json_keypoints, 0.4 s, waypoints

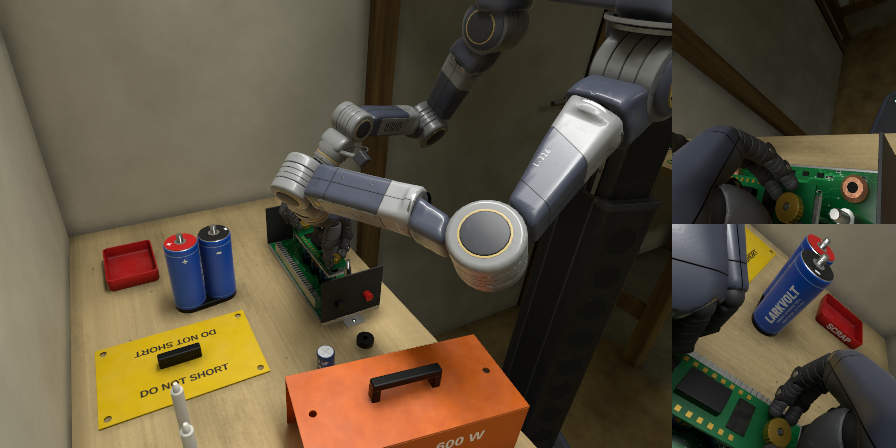R 482 -129 98, 0 0 -100, 96 28 0, 22, tips 15 28 124, 24 64 124, 6 66 125, -10 43 56, -22 42 51. L 438 9 97, 0 0 -100, 56 83 0, 26, tips 15 -26 124, 23 -67 126, 6 -67 125, -10 -40 66, -21 -39 59. Base. Camera 563 734 611, -15 -85 -51, -99 16 3
{"right": {"points": [482.3, -128.5, 217.7, 462.1, -134.4, 97.7, 502.2, -122.8, 97.7], "thumb": [15.1, 28.1, 124.0], "index": [23.9, 64.0, 124.4], "middle": [5.8, 65.5, 124.6], "ring": [-10.1, 43.2, 55.9], "little": [-21.8, 41.6, 50.9]}, "left": {"points": [438.1, 8.4, 216.5, 451.3, 28.1, 96.6, 425.3, -10.2, 96.4], "thumb": [15.2, -26.2, 124.5], "index": [23.4, -67.4, 125.7], "middle": [6.4, -67.5, 125.0], "ring": [-9.6, -40.4, 66.1], "little": [-21.0, -39.1, 59.3]}, "base": [0.0, 0.0, 0.000]}

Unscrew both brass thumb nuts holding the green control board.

{"right": {"points": [482.5, -128.5, 216.5, 463.0, -127.3, 96.5, 502.2, -132.1, 96.5], "thumb": [15.5, 30.0, 123.7], "index": [23.8, 63.7, 124.3], "middle": [5.8, 65.4, 124.6], "ring": [-10.0, 42.8, 55.8], "little": [-21.1, 40.8, 51.6]}, "left": {"points": [438.5, 7.6, 217.0, 458.2, 20.5, 97.1, 419.3, -4.4, 97.0], "thumb": [15.1, -26.2, 124.5], "middle": [6.4, -67.1, 124.7], "ring": [-9.7, -40.6, 66.1], "little": [-21.6, -39.1, 59.3]}, "base": [-0.1, -0.1, 0.000]}
